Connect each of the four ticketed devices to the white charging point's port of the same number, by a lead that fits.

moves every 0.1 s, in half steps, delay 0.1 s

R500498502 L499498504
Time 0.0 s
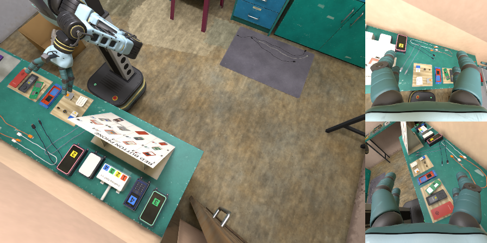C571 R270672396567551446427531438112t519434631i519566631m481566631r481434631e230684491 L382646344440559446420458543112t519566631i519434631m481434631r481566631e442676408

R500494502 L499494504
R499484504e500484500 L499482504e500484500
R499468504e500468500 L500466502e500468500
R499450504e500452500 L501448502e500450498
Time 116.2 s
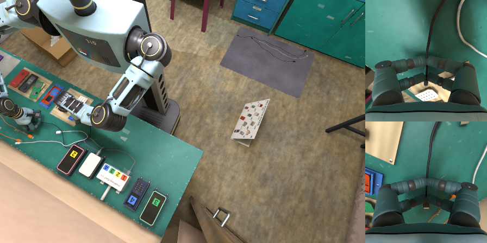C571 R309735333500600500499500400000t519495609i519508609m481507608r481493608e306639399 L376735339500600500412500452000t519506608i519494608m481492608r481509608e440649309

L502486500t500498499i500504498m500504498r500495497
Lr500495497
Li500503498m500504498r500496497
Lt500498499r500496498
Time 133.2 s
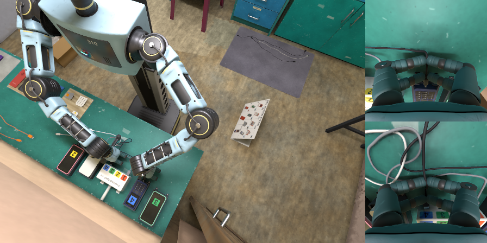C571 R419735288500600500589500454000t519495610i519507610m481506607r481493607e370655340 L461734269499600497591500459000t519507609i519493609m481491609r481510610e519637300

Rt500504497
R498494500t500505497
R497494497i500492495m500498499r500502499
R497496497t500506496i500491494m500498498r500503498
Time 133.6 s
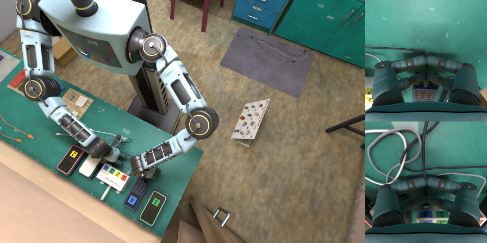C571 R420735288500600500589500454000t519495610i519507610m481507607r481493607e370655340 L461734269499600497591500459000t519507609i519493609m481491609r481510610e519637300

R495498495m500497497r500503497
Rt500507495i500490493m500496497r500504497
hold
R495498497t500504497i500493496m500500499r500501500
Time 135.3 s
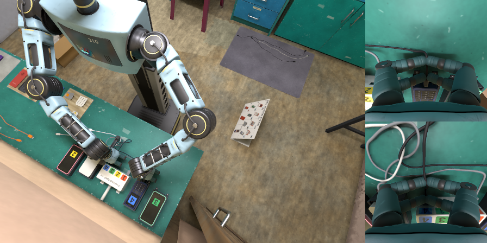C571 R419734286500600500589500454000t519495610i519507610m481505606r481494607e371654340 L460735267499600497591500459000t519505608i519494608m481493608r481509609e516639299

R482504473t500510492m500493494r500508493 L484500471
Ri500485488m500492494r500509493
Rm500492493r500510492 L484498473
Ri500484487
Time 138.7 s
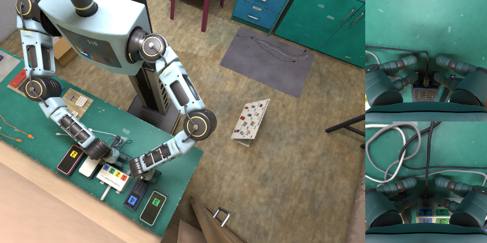C571 R419735286500600500589500454029t519477609i519522609m481522609r481478609e370655340 L460735267499600497591500459029t519523609i519478609m481477609r481523609e517639299

R497470503498502500500 L495468505498502501500
R484464508492508500500e456480495 L482462516493510504500
R463464518480518497500e414482506 L460466536485522511500
R435476531466532494500 L432478558475538519500
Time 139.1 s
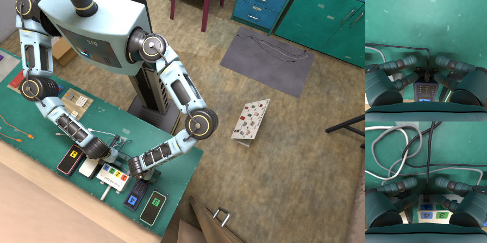C571 R418731286500600498588499453028t519478609i519522609m481522609r481478609e367653340 L459731267498600496591500458028t519522609i519478609m481477609r481523609e519637300

R407488543453544489500 L407492578463550524500
R390496554445552482500 L387500592455560526500
R383500558442556476500 L377504600449564525500e471540493
R383498560449558473500 L372504605452564519500e448550483
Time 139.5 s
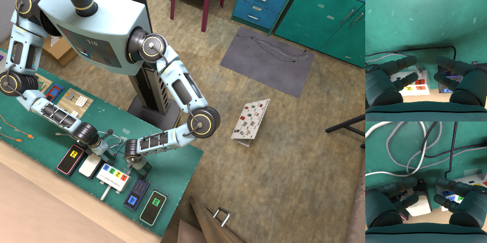C571 R405729291501597475576483437028t519478609i519522609m481522609r481478609e344653347 L446729277485597481577500437028t519522609i519478609m481477609r481523609e520638301

R380498561462556470500 L372502605459562509500e420554474
R376498560486556472500 L374498605473562493500e387546464
R372498561514556475500 L376496606492562473500
R370498561540558481500 L376494606510564459500
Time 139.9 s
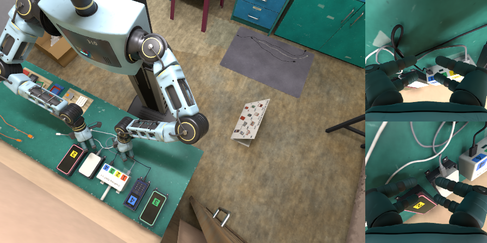C571 R386728300504588453548457424028t519478609i519522609m481522609r481478609e323655366 L425730293469589467551486415028t519522609i519478609m481477609r481523609e509646297

R372498561555560485500 L378494604523564448500
R376498560561558488500e468460531 L382492603529564447500
R383498556560556492500e477464519 L388490598532562452500
R406496547551546494500 L406490582529552464500
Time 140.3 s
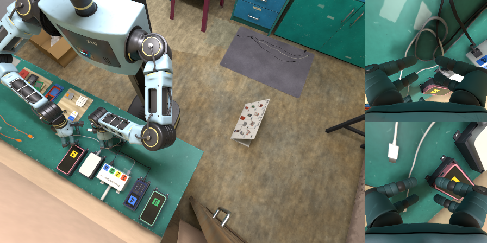C571 R364728310501597475516475405028t519478609i519522609m481522609r481478609e315649376 L405730310484597483514485402028t519522609i519478609m481477609r481523609e479648292

R434496533537534499500 L434492560522536477500
R464498520523520499500 L462494538515522487500
R485498511
hold
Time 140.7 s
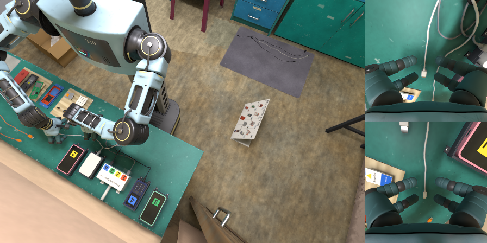C571 R351728317500600497494497400028t519478609i519522609m481522609r481478609e312646378 L393729321500600499488499401028t519522609i519478609m481477609r481523609e460648296

hold
hold
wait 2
R504500499 L504500499
L506500499
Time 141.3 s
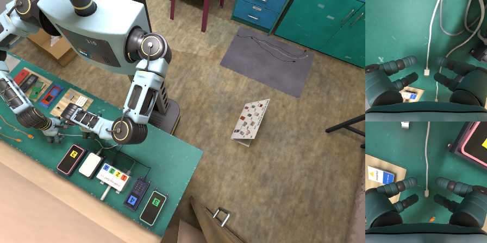C571 R350728317500600499492499400028t519478609i519522609m481522609r481478609e312646378 L392728322500600500486500401028t519522609i519478609m481477609r481523609e459648296

hold
hold
hold
hold
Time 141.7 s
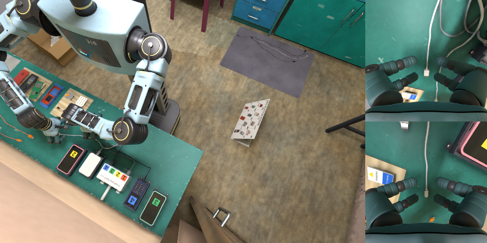C571 R350728317500600499492499400028t519478609i519522609m481522609r481478609e313646378 L392729322500600500486500401028t519522609i519478609m481477609r481523609e460648296

R498506500t500505500i500495500m500495500r500505500 L500504500t500495500i500505500m500505500r500495500
R494514501500502500500 L494510501
R484534500t500505500i500495500r500505500 L485524501498504500500t500495500m500505500r500495500
R475552502502504500500t500502499i500497498m500498499r500503499 L477536501498506500500t500499499i500502499m500502499r500498499
R477560503t500505497i500492495m500493496r500508496 L475546500t500495497i500508496m500508496r500492496
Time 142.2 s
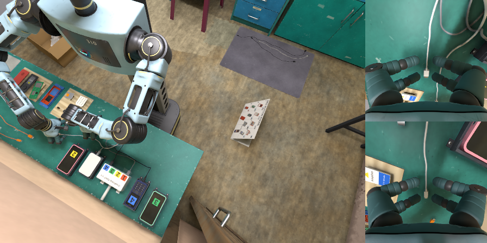C571 R349732317500600500492500400018t519483609i519518609m481517609r481482609e313646378 L391731322500600500485500401019t519517609i519482609m481482609r481518609e458649297

R483558502t500501500i500499500m500499500r500501500 L480550499500504502500t500498499i500503499m500503499r500497499
R493544502t500499501m500500501 L488546499t500495498i500507496m500507496r500493496
R500528502t500498502 L496540501500502502500t500501502i500498502m500498502r500502502
L500528500t500502502
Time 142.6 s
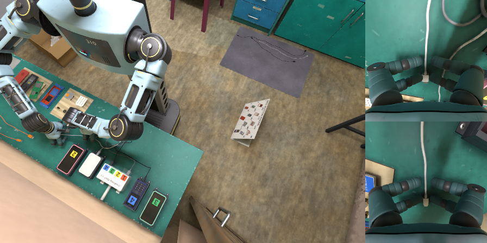C571 R346741317500600501491501400014t519485609i519515608m481515608r481485608e315650377 L387739321500600500483500401010t519514607i519487606m481487606r481513606e454653300

Rm500501501 L501518502
R502508500t500499501r500499501 L502510500i500498502
hold
Rm500501502 Lt500502502i500498502m500498502r500502502
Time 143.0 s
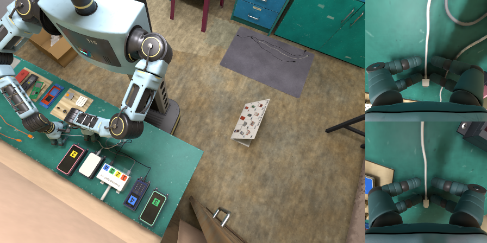C571 R346741317500600500491500400015t519485608i519515608m481516608r481485608e315650377 L387741322500600499483499401013t519515608i519486608m481486608r481515608e454654302

Ri500502502r500498502 Li500497502m500497502
Rt500498502 Li500497503m500497503r500503503
Lt500503503
Rt500504501i500496501m500496501r500504501 Lt500497502i500503502m500503502r500497502
hold
Rm500496501 Lt500496501i500504501m500504501r500496501
Rt500504501i500496501m500496501r500504501 Lt500496501i500504501m500504501r500496501
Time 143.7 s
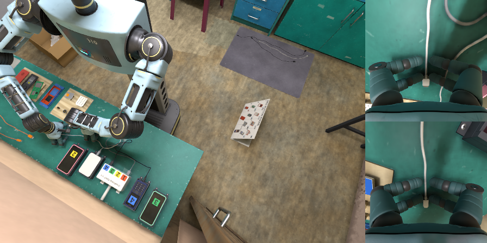C571 R346741317500600500491500400008t519488608i519512608m481512608r481488608e315651377 L387741322500600499483499401008t519512608i519488608m481488608r481513608e454654302

Rt500504501i500496501m500496501r500504501 Lt500496501i500504501m500499501r500501501
Rt500504501i500496501m500496501r500504501 Lt500496501i500504501
Rt500504501i500496501m500496501r500504501 Lt500496501i500504501
Rt500504501i500496501m500496501r500504501 Lt500496501i500504501
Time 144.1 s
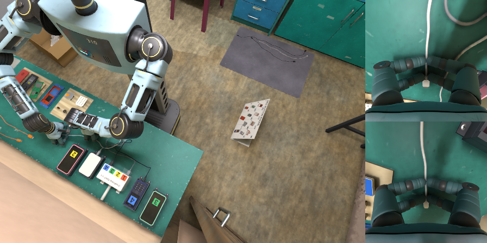C571 R346741317500600500491500400000t519493608i519508608m481508608r481492608e315651377 L387741322500600499483499401000t519507608i519493608m481490608r481511608e454654302

Rt500504501i500496501m500501501r500499501 Lt500496501i500504501
Rt500504501i500496501 Lt500496501
Rt500505500i500495500 Lt500496501i500504501
Rt500501500i500499500m500499500r500501500 Lt500495501
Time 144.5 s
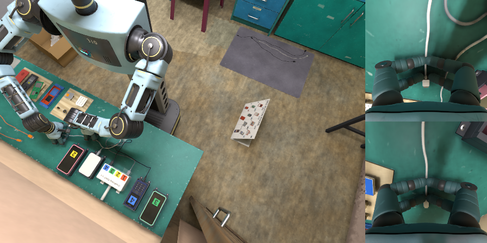C571 R346741317500600500491500400000t519495609i519507609m481508609r481492609e315651377 L387741322500600499483499401000t519505609i519493609m481488608r481512609e454654302

Rt500503497i500495496m500495497r500505497 Lt500496497i500507495m500507496r500493496
Ri500494496m500494497r500506497 Lt500491492i500514488m500515489r500485489
Rt500503498i500495497m500496497r500504497 Lt500487487i500520481m500519483r500480483
Rm500497498r500503498 Lt500488489i500519483m500514488r500486488
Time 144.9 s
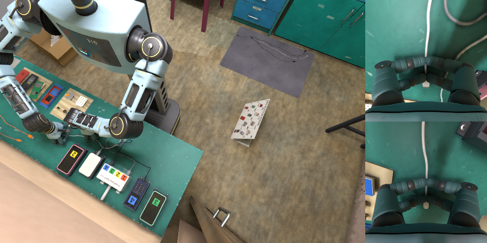C571 R346741317500600500491500400000t519495608i519507608m481506608r481493608e315651377 L387741322501600499483500402000t519505608i519493608m481494605r481506605e453654302

R500504502 L502506499i500519483
R500500502 L502500499
R500496502 L502496499
R500492502 L502494499
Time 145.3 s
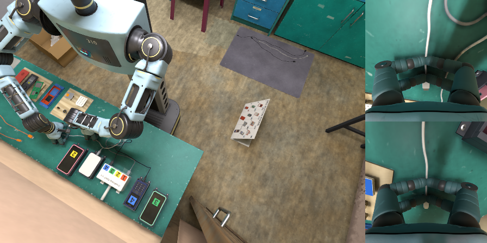C571 R346741317500600500491500400000t519495609i519507608m481506608r481493608e315651377 L387741322500600500483500401000t519505608i519493608m481494605r481506605e453654302

R501490502 L502492500
R503490503 L501490502t500489491i500516486m500510492r500490492
R503486503m500497498r500503498 L503486503t500492494i500512491m500506496r500494496
R503480503i500494497m500496498r500504498 L503480503t500493496i500510494m500504498r500496498
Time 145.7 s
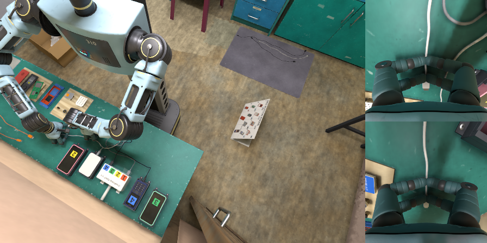C571 R346740317500600500491500400000t519495609i519507609m481506608r481494608e315650378 L387740321500600500483500401000t519505609i519494609m481494606r481506606e454654301

R502474500t500504497i500493496m500496497r500504497 L502474500i500510493
R502472500t500505497i500493495m500495497r500505497 L502472500t500493495r500496497
R502474500t500505496m500494496r500506496 L502476500i500511492m500505497r500495497
Ri500492494
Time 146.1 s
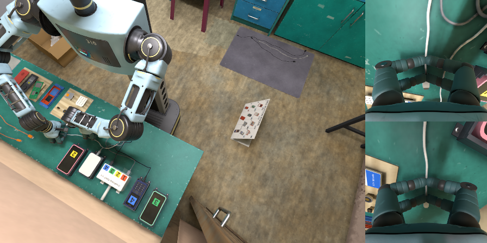C571 R346736317500600500491500400000t519495609i519507609m481506608r481494608e314649378 L387736321500600499483499401000t519505609i519493609m481494606r481506606e455652300

Rt500506495m500493495r500507495 L502492500
Ri500491493
Rt500507495i500490493m500492494r500508494 Lm500505496r500495496
hold
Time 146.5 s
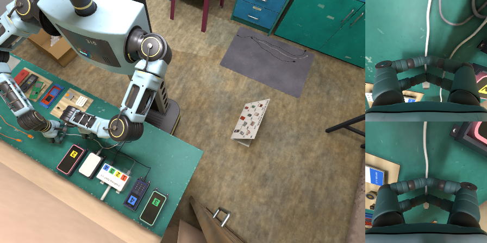C571 R346734317500600500490500400000t519495609i519507609m481506608r481494608e313648379 L387735321500600500483500401000t519505609i519493609m481494607r481506607e455652300

hold
hold
Ri500490492
hold
Lt500492494
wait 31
L508496500499496504500
L519488496496490509500
R506498501498498500500 L539474491492478525500
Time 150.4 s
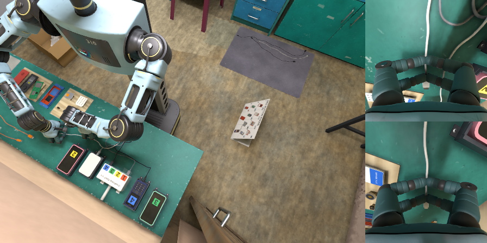C571 R346734317500600500491500400000t519495609i519507609m481506608r481494608e313648379 L387735321500600500483499401000t519505610i519493609m481494607r481506607e455652299

R512496503496494501500 L561462484487466538500
R528490505491482502500 L582454475487452546500i500512491m500506495r500494495
R548484507485468504500e496492501 L596452468488442549500t500491493i500514489m500508494r500492494
R567476510478452507500 L607460458492434543500t500489491i500516487m500510492r500491492e663492490
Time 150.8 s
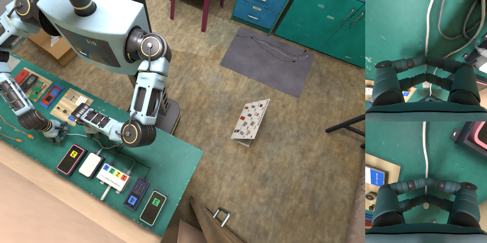C571 R347734317500600498494498400000t519495609i519507609m481506608r481494608e313648379 L395730319483598492500492400000t519505610i519493609m481494607r481506607e470650294

R579474513473440510500 L613472449495430536500t500488490i500517485m500511490r500489490e659492508
R585474513475434510500t500507494i500489491m500491493r500509493 L614482439503430523500t500487489i500519483m500513489r500487489
R586476509481430512500t500508493i500487489m500489491r500511491 L609492432514430512500t500486488i500520481m500514487r500486487
R582484501496426509500t500510492i500485488m500488490r500512490 L599502423527432492500
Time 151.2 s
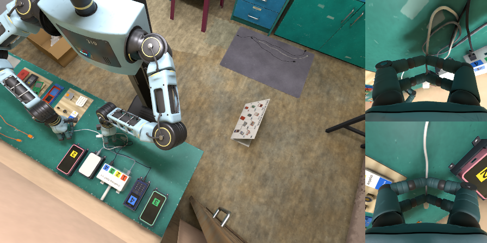C571 R359730318497599485524486404000t519495609i519507609m481506608r481494608e312647379 L412724310468593479539493408000t519505609i519493609m481494607r481506607e496648293

R574490493511424507500t500507494i500489491m500491493r500509493 L589508415539436476500
R567498485526420504500t500507495i500490493m500492494r500508494 L577510410545438466500t500487489i500519483m500513489r500488489
R560500480533420500500 L569512410547440458500t500486487i500520480m500514486r500486486
R554506480534426496500 L558518422543446459500
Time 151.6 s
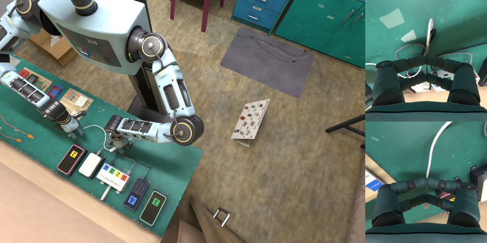C571 R371728318500599486562489423000t519495609i519507609m481506608r481494608e316647371 L428725297483598487570503428000t519505610i519494609m481494607r481506607e508644296

R547512483531438493500t500508493i500488490m500490492r500510492 L546526437533456465500
R533524490522456495500t500509492i500486488m500488490r500512490 L530538460522470477500
R520530495512474495500t500509493i500487489m500489491r500511491 L517546480512484486500t500488490i500517485m500511490r500489490
R508528500505488497500t500507494i500489491m500491493r500509493 L508540494t500491493i500514489m500507494r500493494
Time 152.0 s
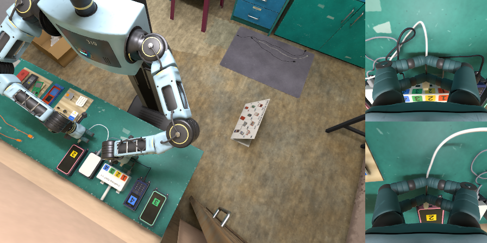C571 R379731315504600505586499450000t519495609i519507609m481506608r481494608e324648360 L437730286504600506586500450000t519505610i519494609m481494607r481506607e503643294

R501522502t500507495i500490493m500492494r500508494 L502528499t500492494i500511492m500505496r500495496
R500512502500498500500
hold
Ri500490492 L501502502498500500500
